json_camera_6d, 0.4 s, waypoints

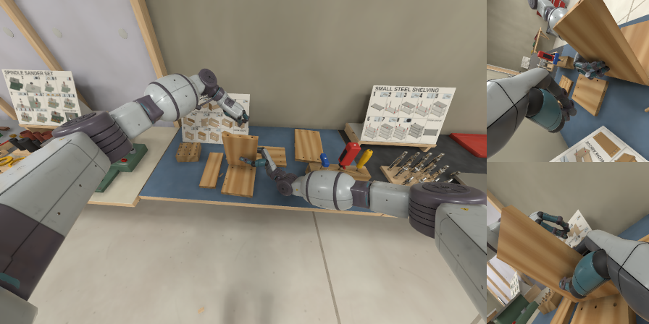R 1 -32 803, -98 -9 15, 15 -87 46, 11, tips 24 40 153, 31 71 154, 6 71 153. L -17 -205 842, 27 30 92, -84 -40 38, 0, tips 19 -61 145, 33 -58 153, 5 -63 154. Base. Head 5 46. Camera 1435, 0 -70 -72
{"right": {"position": [0.001, -0.032, 0.803], "rotation": [-0.091, -0.476, -0.875, 0.154, -0.875, 0.460], "gripper": 0.011, "thumb": [0.024, 0.040, 0.153], "index": [0.031, 0.071, 0.154], "middle": [0.006, 0.071, 0.153]}, "left": {"position": [-0.017, -0.205, 0.842], "rotation": [-0.475, 0.869, -0.142, -0.837, -0.396, 0.377], "gripper": 0.000, "thumb": [0.019, -0.061, 0.145], "index": [0.033, -0.058, 0.153], "middle": [0.005, -0.063, 0.154]}, "base": [0.000, 0.000, 0.000], "head": [0.081, 0.799]}

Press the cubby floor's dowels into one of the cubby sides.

{"right": {"position": [0.001, -0.031, 0.804], "rotation": [-0.094, -0.473, -0.876, 0.156, -0.876, 0.456], "gripper": 0.000, "thumb": [0.021, 0.078, 0.137], "index": [0.029, 0.054, 0.147], "middle": [0.007, 0.056, 0.146]}, "left": {"position": [-0.017, -0.205, 0.842], "rotation": [-0.475, 0.869, -0.142, -0.837, -0.396, 0.377], "gripper": 0.000, "thumb": [0.016, -0.049, 0.149], "index": [0.035, -0.066, 0.156], "middle": [0.005, -0.064, 0.154]}, "base": [0.000, 0.000, 0.000], "head": [0.080, 0.799]}
